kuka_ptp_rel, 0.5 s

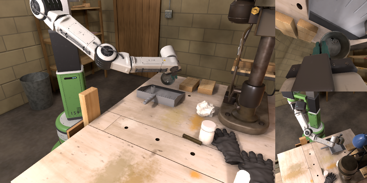R joints -45 54 -66 53 -101 59 -89, 381 666 108, -45 42 -78, -25 -90 -35, 9. Torso joints 593. Camera 1353 186 546, -86 21 -46, 24 97 0

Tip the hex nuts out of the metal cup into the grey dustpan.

PTP_REL {A1 -1.44, A2 -0.47, A3 0.93, A4 -1.81, A5 1.42, A6 -1.16, A7 -1.15}
GRIP(0.0)
